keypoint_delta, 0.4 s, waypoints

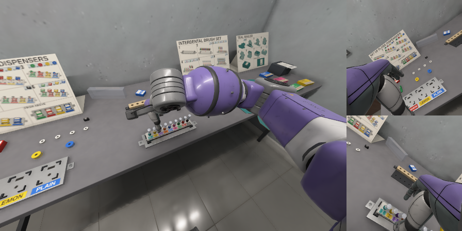R -69 325 290, 0 100 0, -42 0 91, 36, tips 15 12 124, 15 82 126, 7 44 74, -10 41 66. L -439 118 6, 0 100 0, 43 0 -90, 96, tips 15 12 123, 21 -106 124, 4 -106 125, -13 -107 122. Base. Head -25 45. Camera 441, 0 70 71, 100 0 0

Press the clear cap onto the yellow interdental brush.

R510500579505500491495500513t500492500i500508500m500500500r500500500 L500500500 B500500500 E505499
